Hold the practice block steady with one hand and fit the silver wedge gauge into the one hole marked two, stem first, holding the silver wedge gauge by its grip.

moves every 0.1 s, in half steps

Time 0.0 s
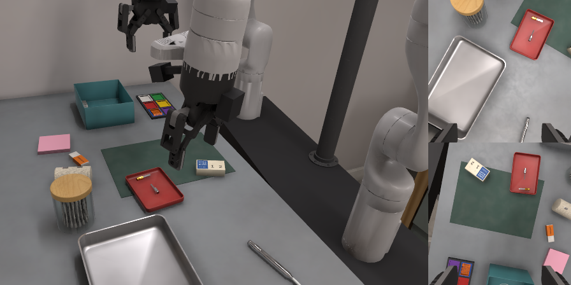C531 R467571470501600491422496438085e512481540 L498582377489599507555500584085e578478391

R500500500500500500471 L500500500500500500460
R504502498 L498502504500498500460
R508506497500498502500 L497506508502492500460
R517514490500494504500 L494512515504484498500
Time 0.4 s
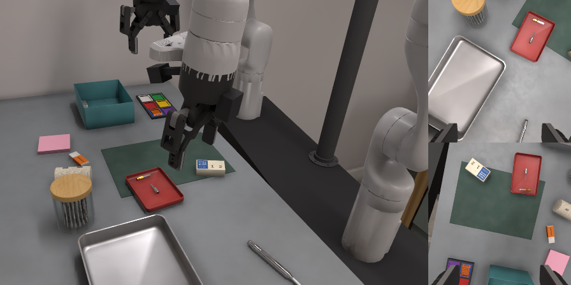C531 R469572470500600491423495437077e513481540 L497583378489599508551499586083e578478391

R528520485500492504500 L489518525506476499500
R539528481501490506500 L482524534506468499460
R543532479501490508500 L481528538508460499460
R547536478501488508500 L481532540510458499500
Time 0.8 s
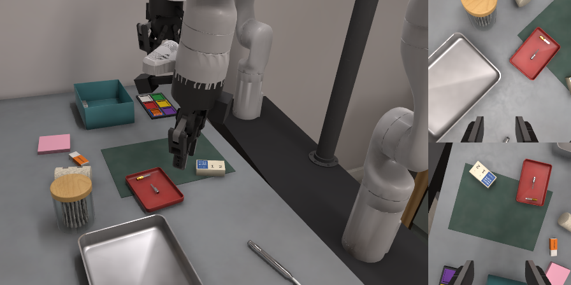C531 R477579465497600492428492431056e515480539 L493589386488599511526492596028e574478391

R547536478501486508500 L481532538510456499500
R547536478501486508500 L481530538510454497500
R545538477501486508500 L481530538511454495500
R545538477501486510500 L481530538513454495500
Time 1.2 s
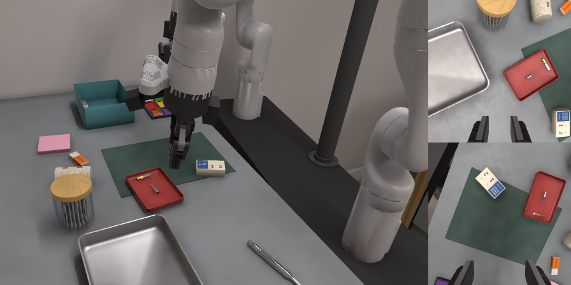C531 R487587460491599493437489424056e517480536 L489596395487598515491484598024e569480391

R547538476503486510500 L483530536512452497500
R545538475503484510500 L484532534513450495500
R545538479503484510500 L482530536513448495500
R545538479503482510500 L484532534513448494500
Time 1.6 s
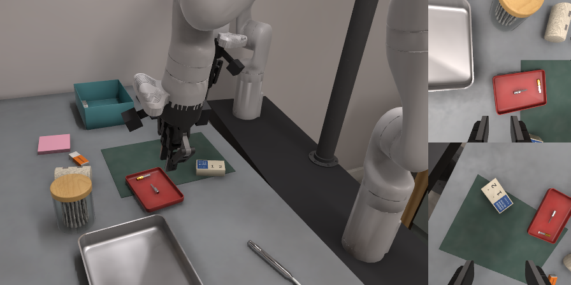C531 R498596455484599494447486416056e519482530 L485603403484597518453476585024e563481393

R545540477503482510500 L484532534515446492500
R543540479505482511500 L484532532517444492500
R545540479505480511500 L486532531517442492500
R543542479506478513500 L486530529517438490500
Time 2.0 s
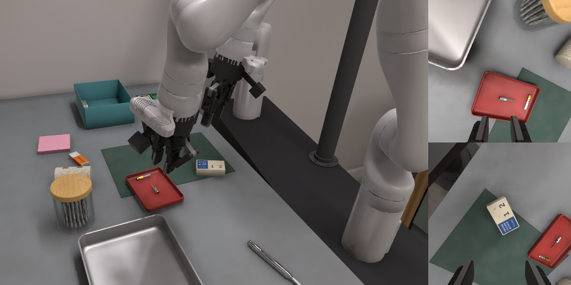C531 R507605450477597495462486409056e520484521 L481610410482596523419472552024e557483394

R541544479506478515500 L486532529520436486500
R539544479508476515500 L489534525522434487500
R536546482510474515500 L489532523524430485500
R532546484512472518500 L489530521524428483500
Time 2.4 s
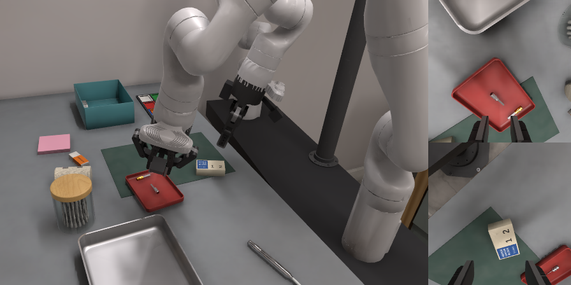C531 R516615446467594497481490402056e524489508 L479617415479593529402479499024e551486396

R528544487512470520500 L492532515524426481500
R519536490512472518500 L495528511524434481500
R513528494510478513500 L497520506520446484500
R504518497509484509500 L498514502515460490500
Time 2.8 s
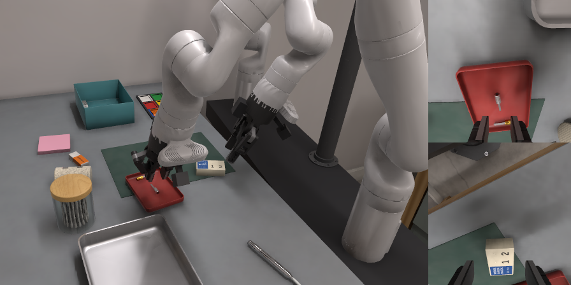C531 R519623444457590498501498400056e530495497 L478623418477591534413496452024e545488397

R502512500505490507500 L500508502509474493500
R498504500502496504500 L500504498505488495500
R500502500 L500500502
L500502498500500500500
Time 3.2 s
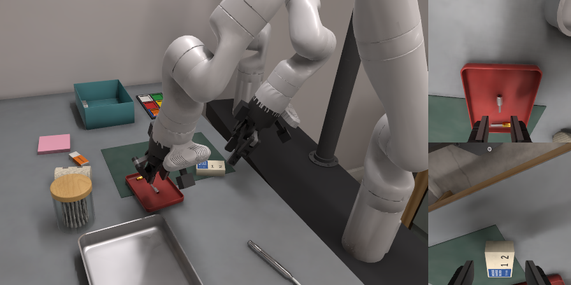C531 R519624443454589498505500400056e532497495 L478624418477591535417500444024e544489397

hold
hold
R500506500 L500504500
R498516502500498500500 L500514500
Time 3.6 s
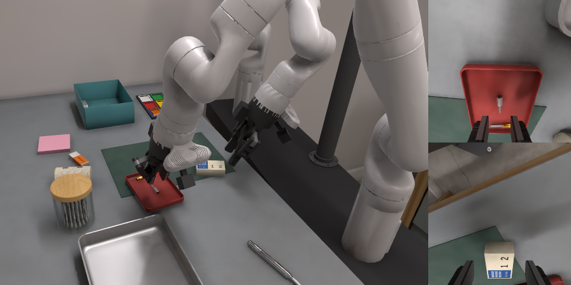C531 R519625443454589498505500400056e532497494 L478625418476591535417500444024e544489396

R494526501 L500524500500498500500
R492532499 L500528500
R494528499 L500526500
R496520502 L500518500
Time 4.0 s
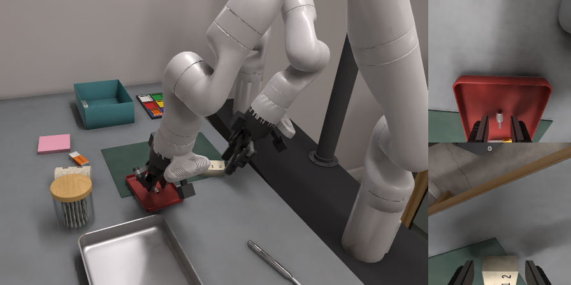C531 R518631444454589498505500400056e532500491 L478630418476591535418500443024e540492395

R498508500 L500508500
L502504500
hold
hold
R500500500500500498476 L500500500500500500475
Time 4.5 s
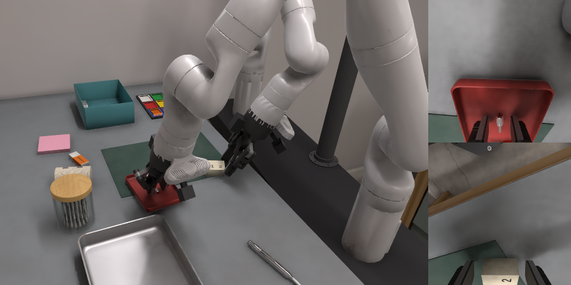C531 R518632444454589498505500400056e532500490 L478631417476591535418500443024e539492394

hold
R500500500500500500500
hold
R500500500
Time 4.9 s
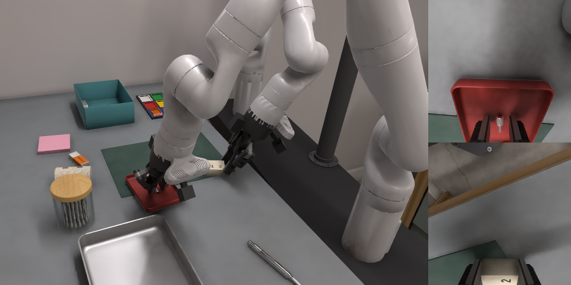C531 R518632444455589498505500400039e531500490 L478631417476591535418500443015e539492394

hold
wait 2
R500500500500500500490
hold
hold
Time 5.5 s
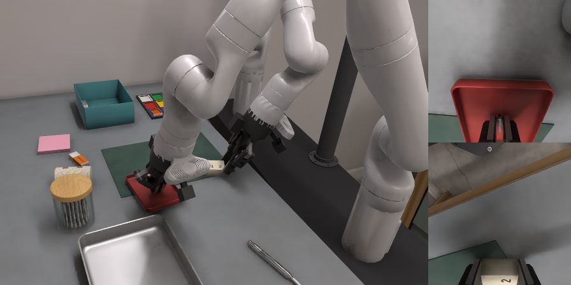C531 R518632444455589498505500400039e531500490 L478631417476591535418500443007e539492394

hold
hold
hold
L502490500500502502500
L502478502498508502500
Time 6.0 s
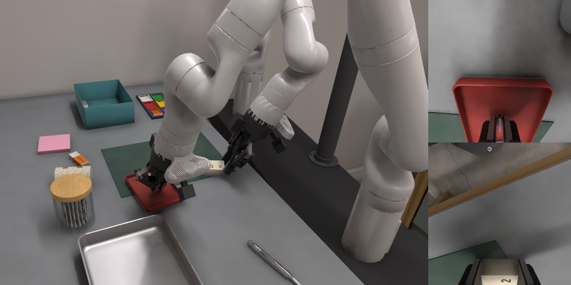C531 R518632444455589498505500400039e531500490 L478630418476590535417499445007e540492394

L502472502496528503500
R500500500500498500500 L500476502491552505500
L498478502489568507500
L499480508491576507500
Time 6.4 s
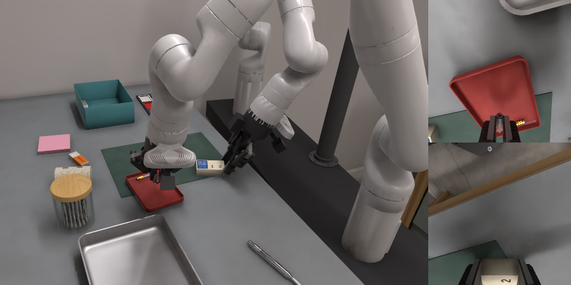C531 R518632444455589497506500400039e531500491 L478624418487592537402492484007e541491395

R500500500500498500500 L503484510493580507500
L502488514497580508500
R500500502500498500500 L502492516501578508500
L502492516503574510500
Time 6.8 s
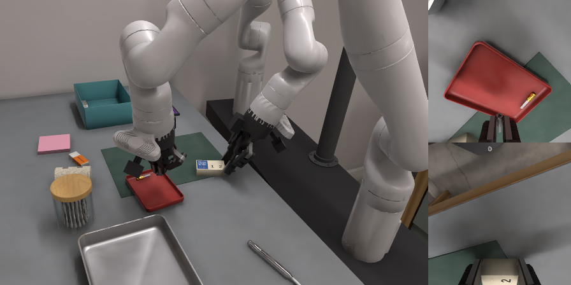C531 R518632444455589497508500400039e531500491 L479621422503592538411485543007e536494392

L506494519505572509500
R500500502500498500500 L508496521507570509500
L507498523511568507500
R500500500500498500500 L509498525513568508500
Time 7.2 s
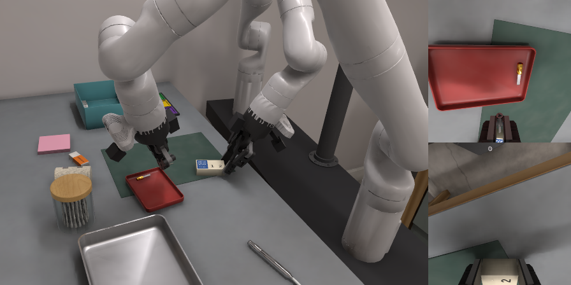C531 R518632444455589496509500400039e531499491 L480620426518591538448476582007e530499389

L511498526515566508500
R500500500500498500500 L513498526517564508500
L513498524519564508500
R500500500500498500500 L515500524521564509500
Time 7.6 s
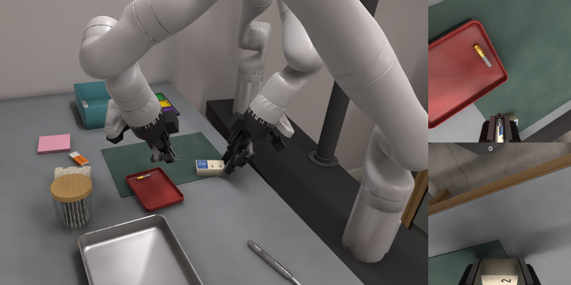C531 R518632444455589496510500401039e531499491 L483620432531587538496462592007e523505386

R500500500 L517500524523562509500
R500500500500498500500 L519500524525560507500
L521498525527558507500
R500500502500498500500 L521498523530558506500
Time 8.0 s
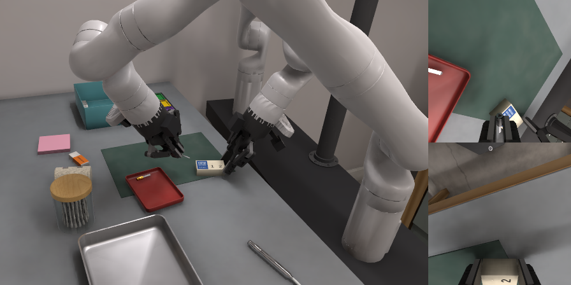C531 R518632444455589495511500401039e531499492 L488619437544582537539446574007e517512384

L524498521532558506500
R500500502500498500500 L524498519532556506500
R500500500 L524498519534554506500
L524498517535554506500
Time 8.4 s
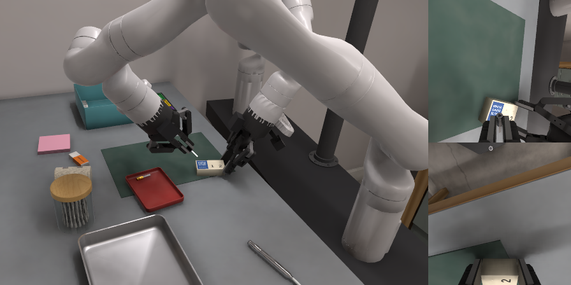C531 R518632444455589495513500401039e531499492 L493619441556575535567434535007e511520381

R500500500500498500500 L524500515537552507500
L525498513538550505500
R500500502500498500500 L527498513540550503500
L525498511542548505500
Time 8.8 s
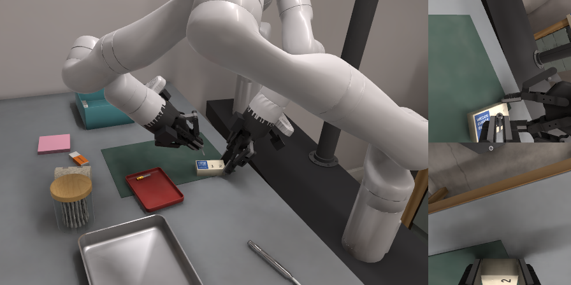C531 R518632445455589494514500401039e531498492 L499618444566567533574434486007e506529379

R500500500500498500500 L523500507542546505500
R500500500 L523500507544546503500
L524502505546544502500
R500500500500498500500 L522502503546542502500
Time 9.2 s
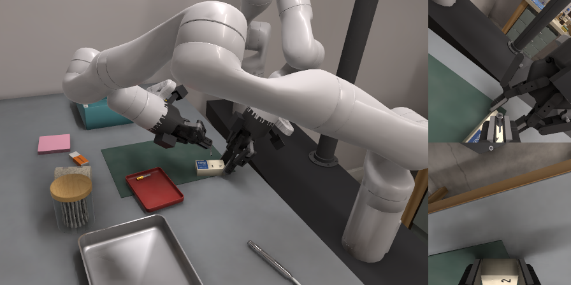C531 R518632445455589494515500401039e531498493 L504618445575559530563450441007e501539376

L520504500548542502500
R500500500500498500500 L520504502548540502500
L518506500546536502500
R500500502500498500500 L514508498546534502500
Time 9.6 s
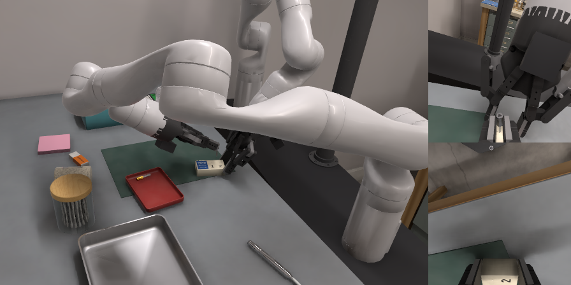C531 R518632445455589493517500401039e531498493 L508619445583549527541479411007e497551374

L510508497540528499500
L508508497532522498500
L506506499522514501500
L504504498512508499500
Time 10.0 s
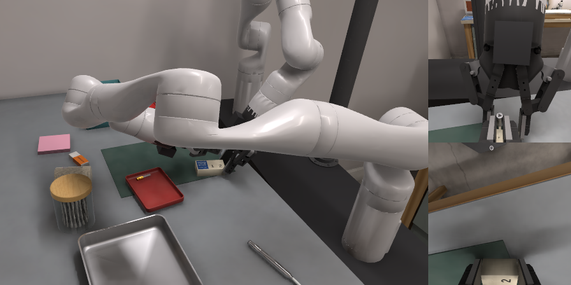C531 R518632445456589493517500401039e531498493 L510621445587543525528500404007e495561374

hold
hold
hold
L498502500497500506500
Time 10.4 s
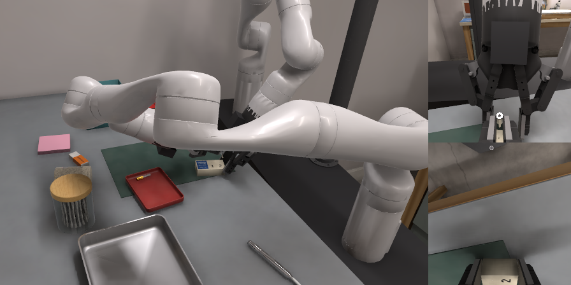C531 R518632445456589493517500401039e531498493 L510621445587543525527501404007e495562374

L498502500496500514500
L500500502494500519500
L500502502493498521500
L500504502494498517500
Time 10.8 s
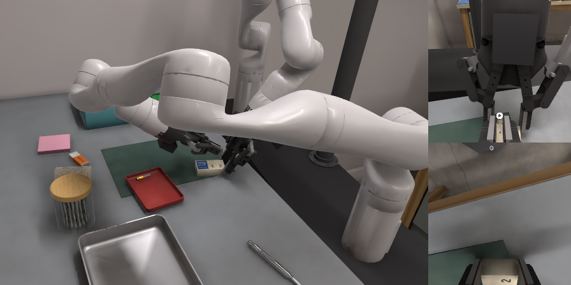C531 R518632445456589493517500401039e531498493 L510621445580556523527500404007e497554373

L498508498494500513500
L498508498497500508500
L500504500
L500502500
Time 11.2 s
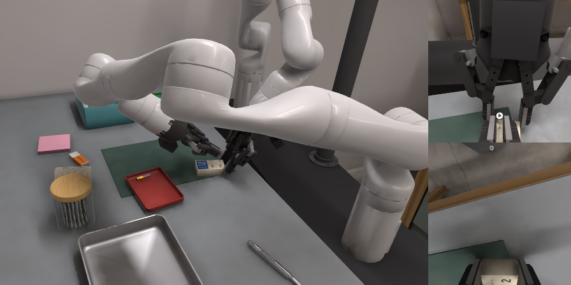C531 R518632445456589493517500401039e531498493 L509623445577560522528500404007e498550372

hold
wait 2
L500502500
hold
L500504500502500500500
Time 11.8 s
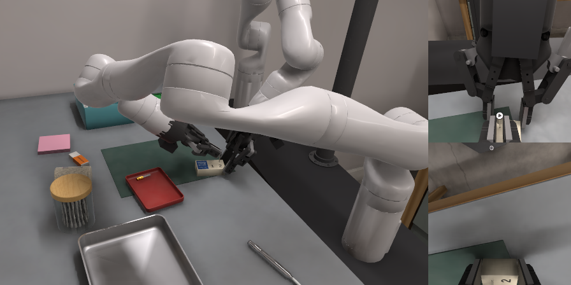C531 R518632445456589493517500401039e531498493 L509623445577560522528500404007e498550372

L500506500
L500506498
L500508500
L500510500
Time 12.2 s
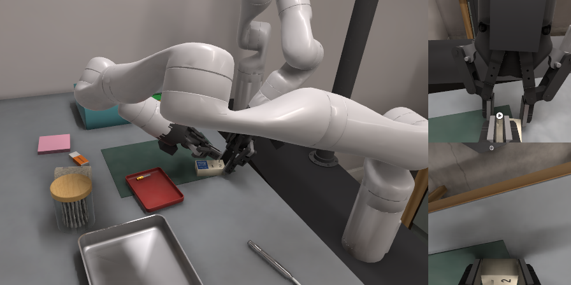C531 R518632445456589493517500401039e531498493 L509625445577560523528500404007e498551372

L500510500
L500508500
L500508500
L500506500
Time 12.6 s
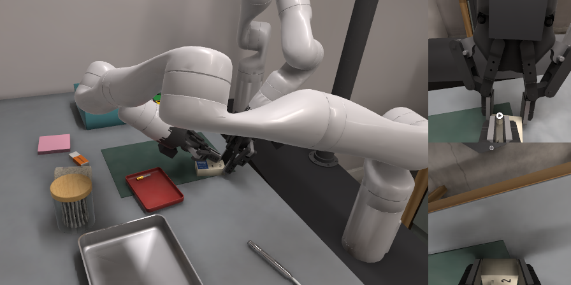C531 R518632445456589493517500401039e531498493 L509627445577560522528500404007e497553372

L500504500
L500504500
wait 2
R500500500500500500517 L500504500500500502511
hold
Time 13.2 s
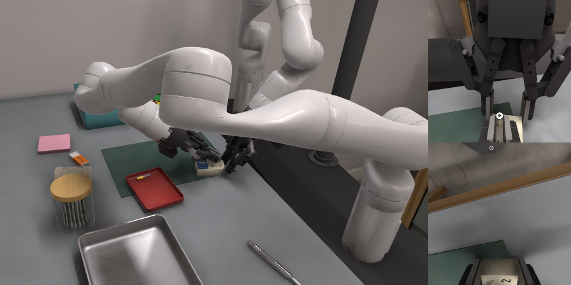C531 R518632445456589493517500401039e531498493 L509627445577560522528501404007e497553372

L500502500
hold
hold
hold
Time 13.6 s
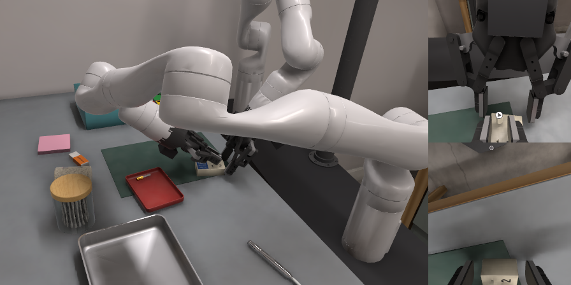C531 R518632445456589493517500401056e531498493 L509627445577560522528501404018e497553372

R500496500 L498496500
R502488500 L492490499
R508476503 L482478496
R513462510 L475466493
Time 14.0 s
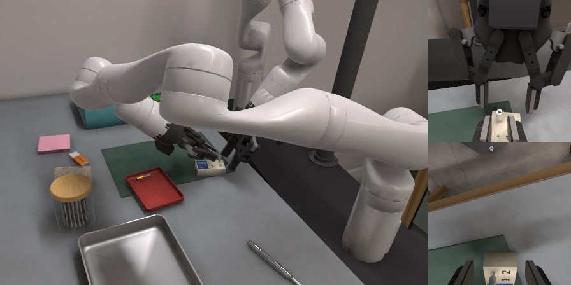C531 R519628445456589492517500401056e531496495 L507624444577560523528501404018e498552372

R516454518 L465456490
R519450524 L459450487
R519458524 L463454489
R514470518 L476468495
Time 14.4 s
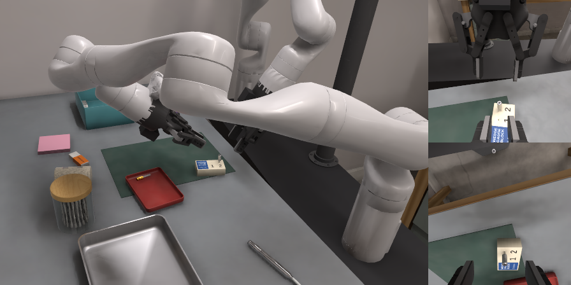C531 R523618450456589492517500401056e532490504 L499613442576560523528501404018e498549375

R508486513 L488484497
hold
L500500500
hold
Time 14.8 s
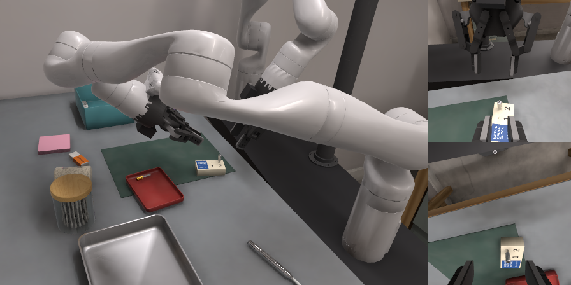C531 R524617451456589492517500401056e532489506 L498612442577560523528501404018e497548377

hold
hold
hold
hold
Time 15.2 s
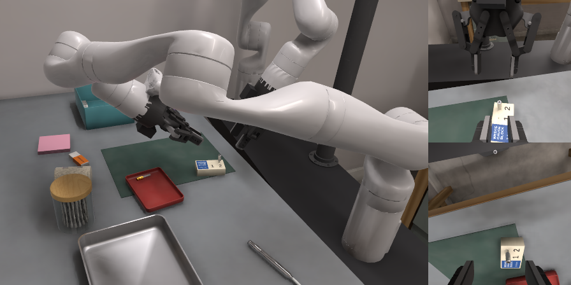C531 R524617451456589493517500401056e532489506 L498612442577560522528501404018e497549377

hold
hold
hold
hold
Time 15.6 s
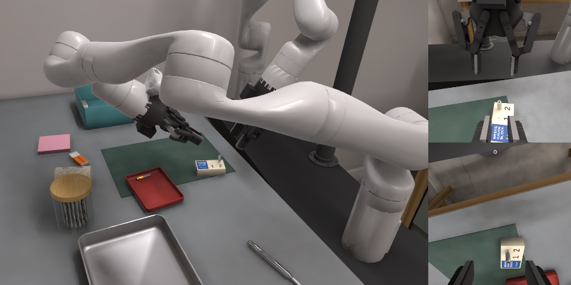C531 R524617451456589493517500401056e532489506 L498612442577560522528501404018e497549377

done
